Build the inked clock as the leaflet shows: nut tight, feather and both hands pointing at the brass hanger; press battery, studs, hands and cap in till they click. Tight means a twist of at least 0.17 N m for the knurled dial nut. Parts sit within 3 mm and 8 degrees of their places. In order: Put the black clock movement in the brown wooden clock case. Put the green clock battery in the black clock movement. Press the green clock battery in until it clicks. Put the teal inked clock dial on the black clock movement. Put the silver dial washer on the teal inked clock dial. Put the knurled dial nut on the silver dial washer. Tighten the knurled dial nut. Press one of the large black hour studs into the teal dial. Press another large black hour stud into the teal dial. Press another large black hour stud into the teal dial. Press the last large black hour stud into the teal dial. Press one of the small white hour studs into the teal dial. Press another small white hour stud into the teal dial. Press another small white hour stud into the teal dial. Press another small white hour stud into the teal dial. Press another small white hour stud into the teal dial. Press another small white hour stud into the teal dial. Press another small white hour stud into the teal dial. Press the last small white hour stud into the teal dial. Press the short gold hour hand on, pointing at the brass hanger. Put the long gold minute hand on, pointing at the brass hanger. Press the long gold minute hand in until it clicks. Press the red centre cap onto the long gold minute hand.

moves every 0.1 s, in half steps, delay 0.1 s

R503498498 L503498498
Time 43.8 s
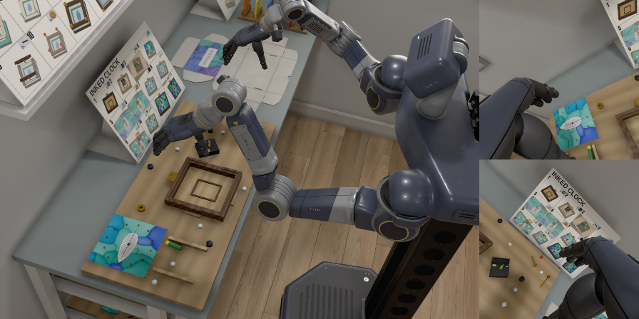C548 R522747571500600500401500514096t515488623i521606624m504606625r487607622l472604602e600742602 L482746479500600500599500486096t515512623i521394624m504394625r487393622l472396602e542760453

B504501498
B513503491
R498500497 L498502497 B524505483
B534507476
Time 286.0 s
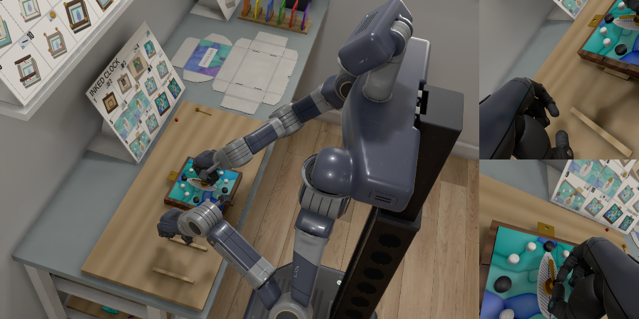C548 R495816511501600500429500570000t518537606i519556607m506543573r490540565l479539559e558787553 L480810455500600500573500432011t517471607i518435608m506456574r490460566l479461560e551784386

R501506502i500501500
R501508502
hold
hold
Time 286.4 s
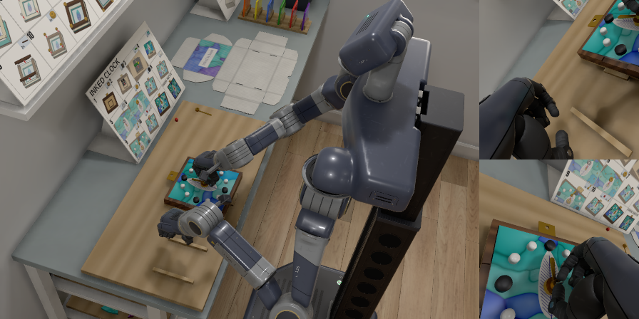C548 R495816511500600500429500570000t517537606i519557607m506543574r490540566l479539559e558787553 L480810455500600500573500432011t517471607i518435608m506456574r490460566l479461560e551784386

R501506502500514500500
R503506501500526500500t500499501i499501502
R503506501500518500500i499502502
hold
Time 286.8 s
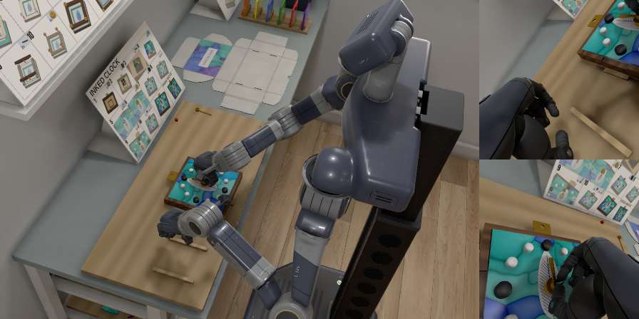C548 R495816511500600500437500578000t517537606i519557607m506543574r490540566l479539559e557787551 L480810455500600500573500432011t517471607i518435608m506456574r490460566l479461560e551784386

Rt501499502
hold
Ri499503503
Rt501498502
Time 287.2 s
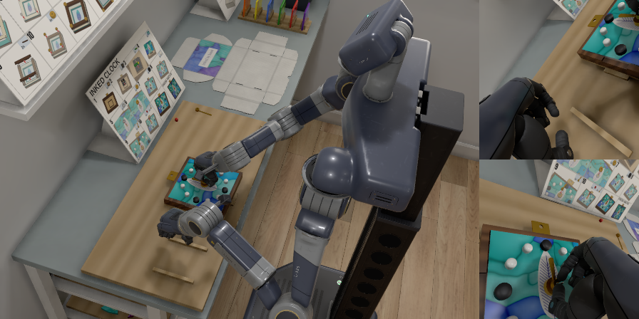C548 R495816511499600500438500578000t517537606i519557607m506543574r490540566l479539559e557787550 L480810455500600500573500432011t517471607i518435608m506456574r490460566l479461560e551784386

R504508502
R504512502
R503516501t501498502
R503518501i499504503
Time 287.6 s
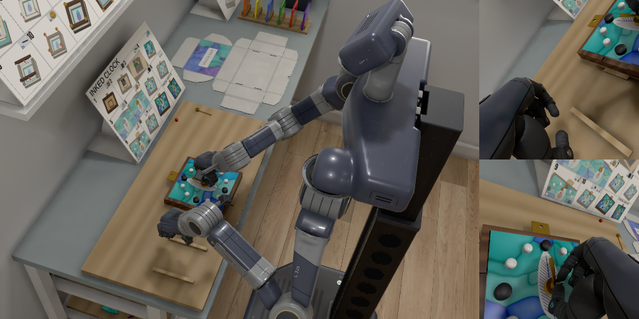C548 R495816511499600500437499578000t517537606i519557607m506543574r490540566l479539559e557787550 L480810455500600500573500432011t517471607i518435608m506456574r490460566l479461560e551784386

R503520501
R504524502
hold
R503524501t501500501i500500501
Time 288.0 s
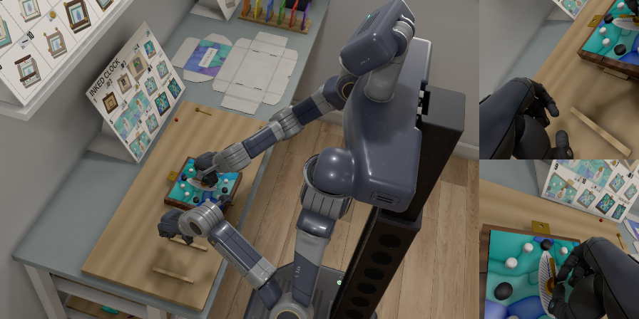C548 R495817511498600500438499578000t517537605i519557606m506543574r490540566l479539559e557787550 L480810455500600500573500432011t517471607i518435608m506456574r490460566l479461560e551784386

Rt501503500i501497500m500500498r500500498l500500498
Rt501506498i501494498m500500497r500500497
Rt501509498i501492498m500500497r500500497l501500497
Rm500500497r500500497
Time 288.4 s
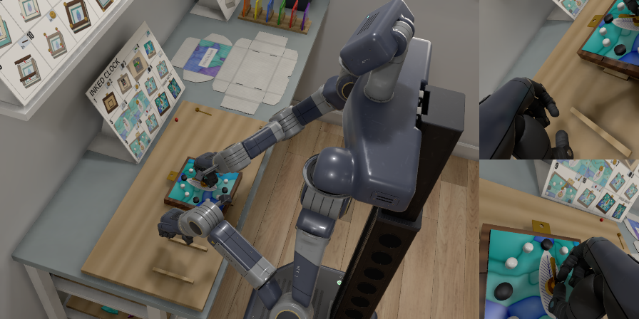C548 R495817511499600500438499578000t517538603i519555604m506543572r490540564l479539558e558787550 L480810455500600500573500432011t517471607i518435608m506456574r490460566l479461560e551784386

R504514502t501506499i500495499
R504504502t501499502i499502502m500500501r500500501l500500501
R504500502t501492504i499509503m500499503r500500502l500500503
Rt500491502i498512503m500499503r500500502
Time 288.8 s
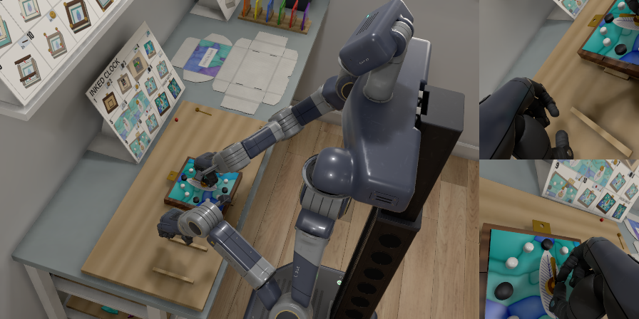C548 R495817511500600500437500578000t517538604i519554605m506543571r490540563l479539557e557787550 L480810455500600500574500432011t517471607i518435608m506456574r490460566l479461560e551784386

R503500501t500489503i498512503m500500502r500500502
R504498499t500490503i499505501m500501502r500500502l500500501
R504486499i500501500e488490504
R503468501t500499500
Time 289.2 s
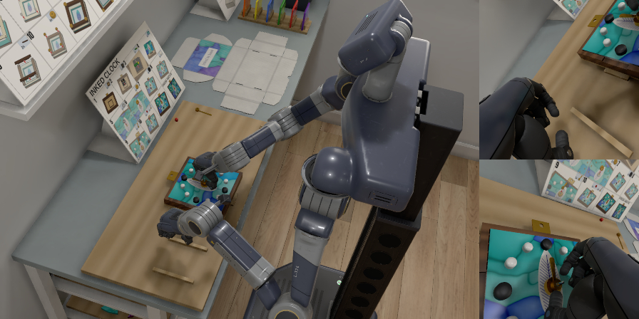C548 R495816511500600500438500578014t517526607i517567608m506543574r490540565l479539559e557787550 L480810455500600500573500432011t517471607i518435608m506456574r490460566l479461560e551784386

R500460514500504500500t500502500i500499500
R497462534500508500500
R495466549500510500500t500502500e469452558
R494478575500514500500e473436587
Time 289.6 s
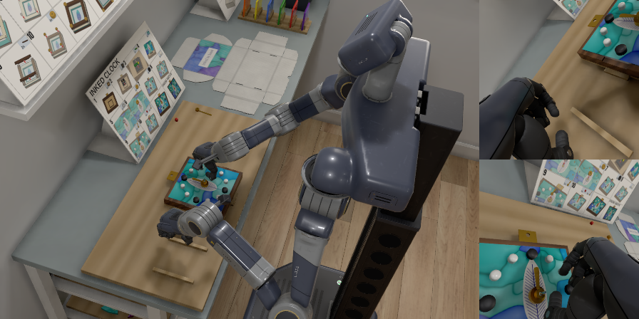C548 R495809515500600500441500580013t517527607i517566608m506543574r490540566l479539559e554785552 L480810455500600500573500432011t517471607i518435608m506456574r490460566l479461560e551784386

R493492602500518500500e506464576
R491498611499520498500e531492556
R490498609500522500500e534496545
R490500609500522500500e532494539
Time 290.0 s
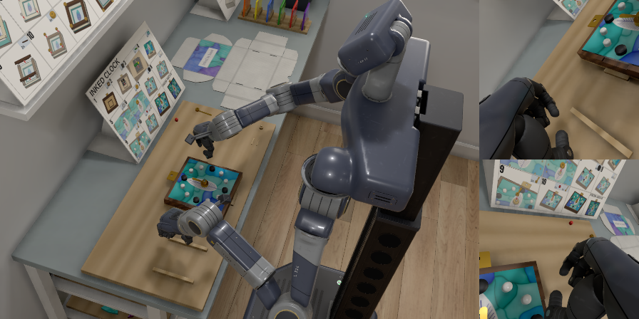C548 R492806537500600500452500588012t517528607i517566608m506543574r490540566l479539559e554777568 L480810455500600500573500432011t517471607i518435608m506456574r490460566l479461560e551784386

R490500609502520499500e529494536
R489498607500520500500e526492533
R489500607501522502500e522490528
R490500609501522502500e518488526
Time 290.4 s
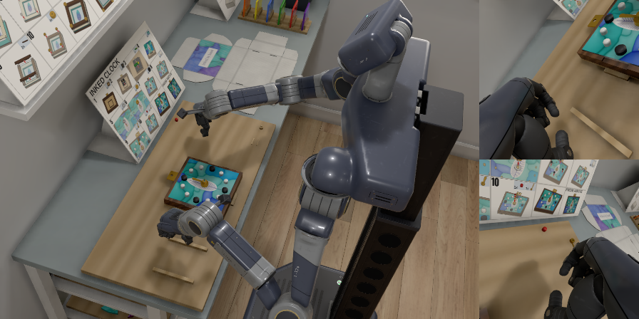C548 R489807561500600499467501594012t518528607i517566608m506543574r490540566l479539559e561775576 L480810455500600500574500432011t517471607i518435608m506456574r490460566l479461560e551784386

R490498609500520500500e513484525
R492498608500520500500e508482522
R491500606503520501500e503482518
R490504602503520501500e497482514
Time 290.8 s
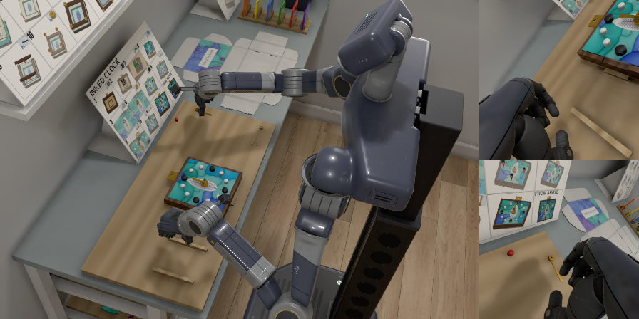C548 R487807585501600499483501599012t517528607i517566608m506543574r490540566l479539559e565772582 L480810455500600500573500432011t517471607i518435608m506456574r490460566l479461560e551784386

R490512594501520502500e495484511
R495532569501514502500e498502497
R497550538501508502500
R500550514
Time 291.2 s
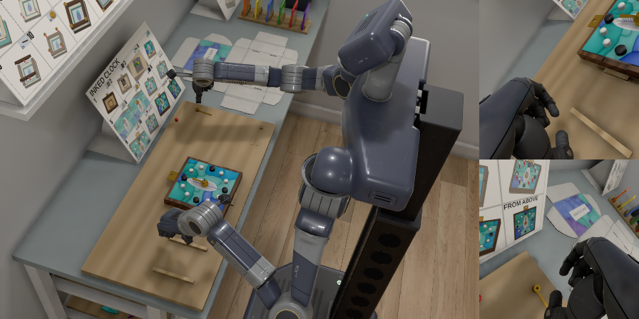C548 R485812604501600500495500600012t517528607i517566608m506543574r490540566l479539559e564770584 L480810455500600500573500432011t517471607i518435608m506456574r490460566l479461560e551784386

R501538502
R503522498
hold
R502500499
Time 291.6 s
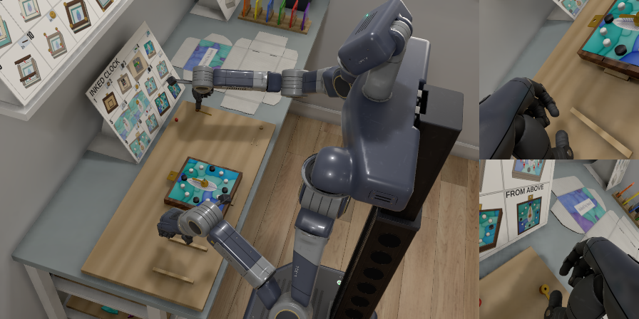C548 R485819605500600500496500600012t517528607i517566608m506543574r490540566l479539559e565773582 L480810455500600500573500432011t517471607i518435608m506456574r490460566l479461560e551784386

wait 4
R502496499
hold
hold
hold
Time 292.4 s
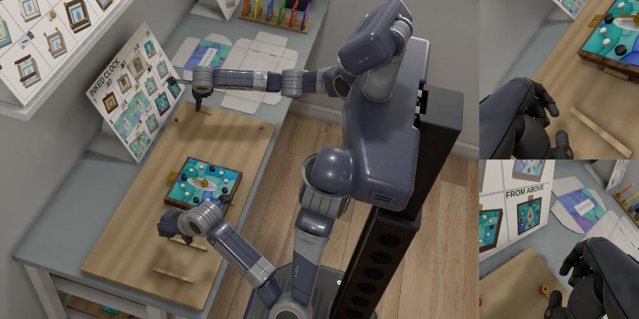C548 R484819605500600500496500600012t517528607i517566608m506543574r490540566l479539559e565773582 L480810455500600500573500432011t517471607i518435608m506456574r490460566l479461560e551784386

R502512499
R502526499
R502532499
R502530499
